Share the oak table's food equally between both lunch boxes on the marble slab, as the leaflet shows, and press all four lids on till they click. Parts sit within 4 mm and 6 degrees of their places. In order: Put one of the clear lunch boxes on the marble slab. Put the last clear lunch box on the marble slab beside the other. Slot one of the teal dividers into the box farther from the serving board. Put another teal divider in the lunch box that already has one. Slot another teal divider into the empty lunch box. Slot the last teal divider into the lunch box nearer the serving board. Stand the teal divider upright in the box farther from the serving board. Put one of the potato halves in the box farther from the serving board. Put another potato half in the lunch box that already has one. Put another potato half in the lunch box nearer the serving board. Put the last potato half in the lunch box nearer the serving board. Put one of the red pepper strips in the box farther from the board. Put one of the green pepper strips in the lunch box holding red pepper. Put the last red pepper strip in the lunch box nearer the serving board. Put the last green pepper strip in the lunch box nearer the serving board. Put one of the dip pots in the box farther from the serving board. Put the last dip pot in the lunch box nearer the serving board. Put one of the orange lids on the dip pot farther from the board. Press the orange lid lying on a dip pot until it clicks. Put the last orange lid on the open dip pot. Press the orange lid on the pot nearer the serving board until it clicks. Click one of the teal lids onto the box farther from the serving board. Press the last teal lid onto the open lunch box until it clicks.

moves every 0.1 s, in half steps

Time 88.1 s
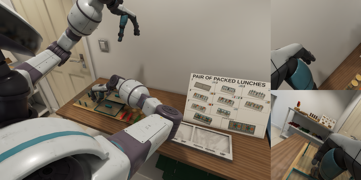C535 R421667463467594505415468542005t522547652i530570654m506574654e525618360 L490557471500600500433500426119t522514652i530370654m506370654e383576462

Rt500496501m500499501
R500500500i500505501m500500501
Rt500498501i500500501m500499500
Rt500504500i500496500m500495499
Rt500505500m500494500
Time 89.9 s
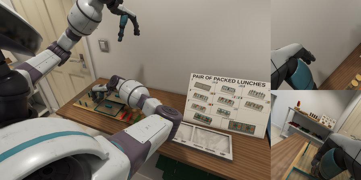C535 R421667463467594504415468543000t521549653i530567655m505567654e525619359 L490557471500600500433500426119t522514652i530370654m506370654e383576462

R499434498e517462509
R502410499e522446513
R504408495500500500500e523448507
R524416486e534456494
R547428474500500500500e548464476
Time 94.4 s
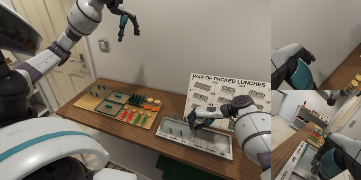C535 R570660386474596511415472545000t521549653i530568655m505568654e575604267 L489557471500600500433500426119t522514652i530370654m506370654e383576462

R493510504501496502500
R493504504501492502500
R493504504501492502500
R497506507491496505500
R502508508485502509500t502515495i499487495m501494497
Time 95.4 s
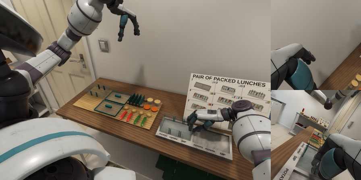C535 R570665388462592508418462544000t521549653i529567655m506568654e574609274 L490557471500600500433500426119t522514652i530370654m506370654e383576462

hold
hold
hold
R499502498
R497498499
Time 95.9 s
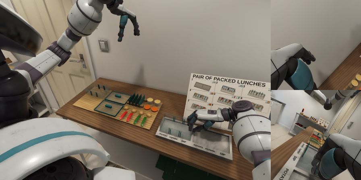C535 R570665388462592508418463544000t521549653i529567655m506568654e574609274 L489557471500600500433500426119t522514652i530370654m506370654e383576462

hold
R497500499
R497504499
R500506500
R500506500
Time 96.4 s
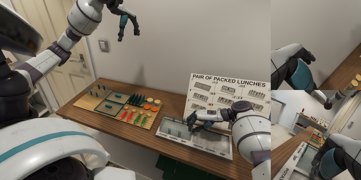C535 R570666388462592508418463544000t521549653i529567655m506568654e574609274 L489557471500600500433500426119t522514652i530370654m506370654e383576462

hold
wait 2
Rt501508498i500494498m500497499
Rt500501500i500499500m500499500
Rt500499500i500501500m500501500
hold
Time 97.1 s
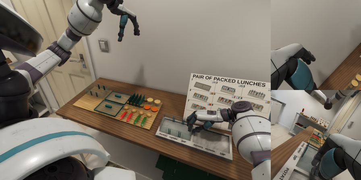C535 R570666388462592508418463544002t521547653i529569655m506569655e574609274 L490557471500600500433500426119t522514652i530370654m506370654e383576462

Rt500499499i500501499m500501499
Rm500501500
Rt501496500i500505500m500505500
Rt501496500
Ri500503500m500503500
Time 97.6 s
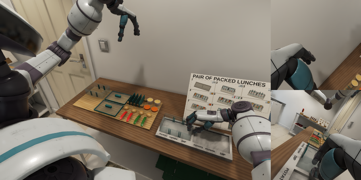C535 R570666388462592508418462544010t521543653i529573655m506573655e574609274 L490557471500600500433500426119t522514652i530370654m506370654e383576462

Rt500499500i500502500m500501500
R500490500i501501500
R500470500
R502454499i501500500
R502452499499500498500e508474493
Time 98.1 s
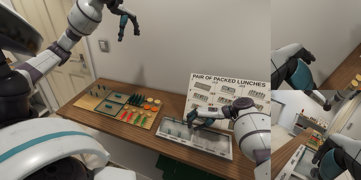C535 R570659388462592508418463544011t521542653i530574655m506574655e574608273 L490557471500600500433500426119t522514652i530370654m506370654e383576462

R499464498
Rt500499501
R498498501
R501500502
hold
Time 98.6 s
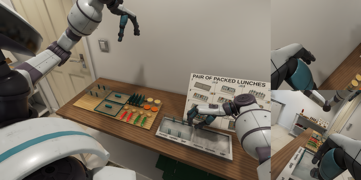C535 R570656388463592508418463544012t521541654i530574655m506574655e575605273 L490557471500600500433500426119t522514652i530370654m506370654e383576462

hold
R485476509
R467456522i500501500m500502500
R442460544t500498500i500503500m500504500
R424484560m500503500e499502533
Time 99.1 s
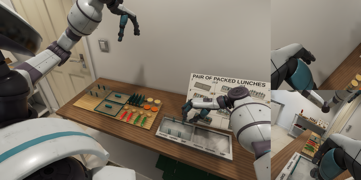C535 R561649394463592507418463544015t521540654i530576654m506576654e575604275 L490557470500600500433500426119t522514652i530370654m506370654e383576462

R412498567e495506543
R413498569502500499500e493508546
R413498569e492512549
R414500566e490514553
R414500566e489514556
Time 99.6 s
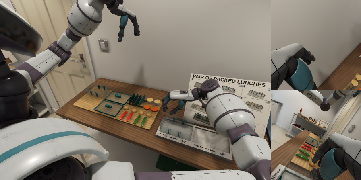C535 R538649412463593507418464544017t521539654i530577655m506577655e574606288 L490557471500600500433500426119t522514652i530370654m506370654e383576462

R413498569e486510558
R412504567e483512561
R413500569e481508562
R412500567502500499500e478508564
R412500567503500498500e475508567
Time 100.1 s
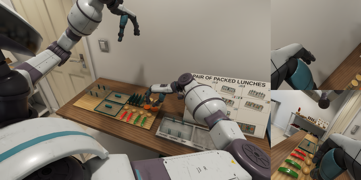C535 R514649430464593507417464543017t521539654i530577655m506577655e569609305 L490557471500600500433500426119t522514652i530370654m506370654e383576462

R413498569e473506568
R415500568e472504570
R412502567502500499500e468504571
R413502569503500498500e464502573
R413498569e462500572
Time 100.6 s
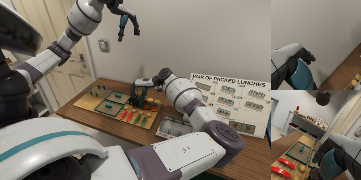C535 R491649448465593509417464542017t521539654i530577655m506577655e561609325 L490557471500600500433500426119t522514652i530370654m506370654e383576462

R414500566503500498500e457500572
R412500567505500497500e453498573
R413500569e450494572
R413502569502500496500
R413500569502500496500
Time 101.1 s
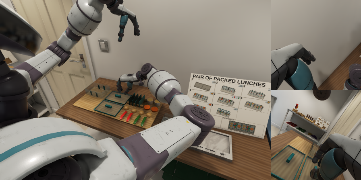C535 R468649465467594510415466541017t521539654i530577655m506577655e547608345 L490557471500600500433500426119t522514652i530370654m506370654e383576462

R413500569505500497500e437492570
R415500568505500497500e436488569
R415500568504500495500e431488567
R412504567504500495500e429478568
R415508565e427468565
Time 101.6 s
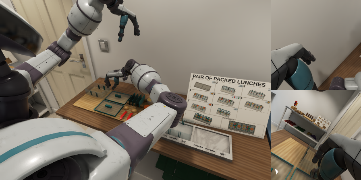C535 R445649483469594512414467539017t521539654i530577655m506577655e529605364 L490557471500600500433500426119t522514652i530370654m506370654e383576462

R423512562505500497500e425478557
R442528547e433500540
R462540530
R486528515502502499500
hold
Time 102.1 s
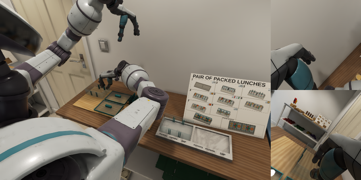C535 R433656492470595513414467539017t521539654i530577655m506577655e513604374 L489557471500600500433500426119t522514652i530370654m506370654e383576462

hold
R502500499
R500504500t500502500i500498500m500498500
R500518500t501504499i500499500m500499500
R500530500t501509498i500496499m500498499
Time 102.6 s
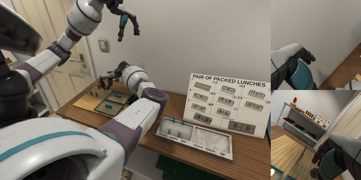C535 R434658492470595513414467539014t521542653i530576655m506576655e513605373 L489557471500600500433500426119t522514652i530370654m506370654e383576462

R500538500t500501500i500498500m500499500
R501538502
R500538500
R500534500501500497500t500498500
R500522500
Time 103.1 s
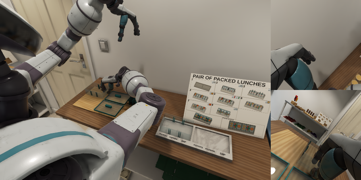C535 R434667492471595514414468539012t521542653i530574655m506575655e510610373 L489557471500600500433500426119t522514652i530370654m506370654e383576462

hold
hold
Rt500502500i500498500m500498500
Rt500505500i500495500m500495500
Rm500495500
Rt500505500i500495500m500495500
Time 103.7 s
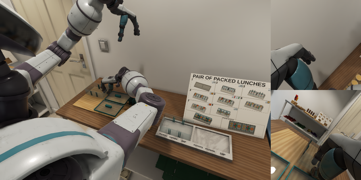C535 R434667492471595514414468539005t521545653i530570655m506571655e510611373 L490557471500600500433500426119t522514652i530370654m506370654e383576462

Rt500504500i500495500m500495500
Rt500499500i500495500m500495500
Rt500504499i500497499m500499499
Rt501511496i500494497m500498498
Rt502518493i499491495m500497497
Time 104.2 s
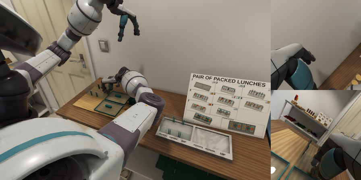C535 R434667492471595514414468539000t521547653i530567655m506567654e510611373 L489557471500600500433500426119t522514652i530370654m506370654e383576462

Rt502518494
Ri499489496m501495498
hold
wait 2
R500466500e514480501
R500432500501500502500e524462502
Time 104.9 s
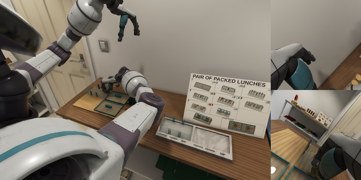C535 R434666492471595513414468539000t521549653i529567655m506568654e511610373 L489558471500600500433500426119t522514652i530370654m506370654e383576462

R502410499e528450504
R506410494e531454500
R524416481e547460488
R546428468e565468473
R573454451e582484453
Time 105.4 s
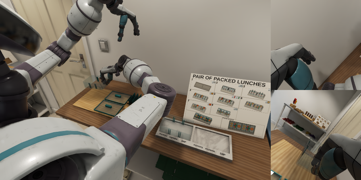C535 R438643489472595514414468539000t521549653i529567655m506568655e522597371 L489557471500600500433500426119t522514652i530370654m506370654e383576462

R589482438e587500439
R597496432501500502500e586508430
R595498434e581508428
R594502432500500500500e575510427
R594504432e570510426
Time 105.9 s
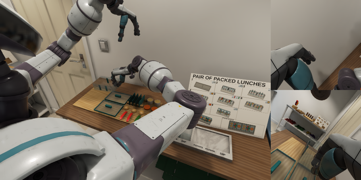C535 R462641472472595516414468539000t521549653i529568655m506568655e544598353 L490558471500600500433500426119t522514652i530370654m506370654e383576462

R595500434e564506424
R595500434e559506423
R595500434500498500500e554506423
R595500434e550504421
R596502431500500500500e547504418
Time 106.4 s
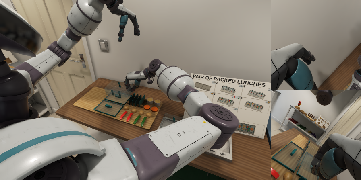C535 R487641454473595516413468539000t521549653i529567655m506568655e560599332 L490557471500600500433500426119t522514652i530370654m506370654e383576462

R595500434e542504419
R594500432e537502422
R595502434500498500500e534502424
R595500434e531498423
R595502434500500500500e527500425
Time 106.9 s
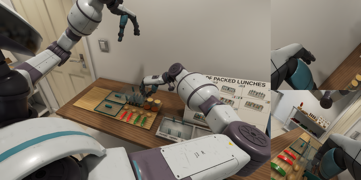C535 R512641437473595517413469538000t521549653i529567655m506568655e570599311 L490557471500600500433500426119t522514652i530370654m506370654e383576462

R597500432e525498425
R594500432t502515495m500493497e520496428
R594500432e517494431
R595500434500500500500e515494435
R595502434e513494436
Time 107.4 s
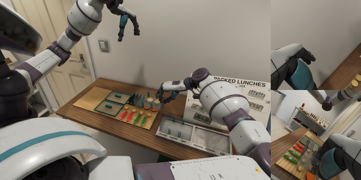C535 R537640419474595518413469539000t521548653i529567655m506568655e576598292 L490557471500600500433500426119t522514652i530370654m506370654e383576462

R595500434500500500500e511492440
R595500434e508492444
R595500434500500500500e506492448
R595500434e506490452
R594500432e504490456
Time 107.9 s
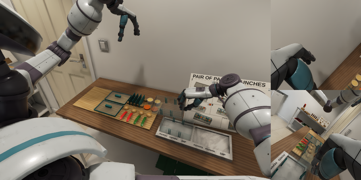C535 R562640402474595519413469538000t521548653i529567655m506568655e578595277 L490557471500600500433500426119t522514652i530370654m506370654e383576462

R594502432500500500500e502492461
R595498434e503490466
R595500434501500497500e503490470
R595502434e502490476
R595498434e501488483
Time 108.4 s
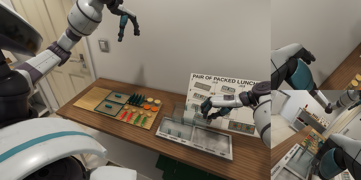C535 R587640384475595520413469538000t521548653i529567655m506568655e578593267 L490557471500600500433500426119t522514652i530370654m506370654e383576462

R594500435e501490490
R594504435500500500500e501492495
R590512437e501494502
R572534450e500504507
R549558466499500498500e499514514
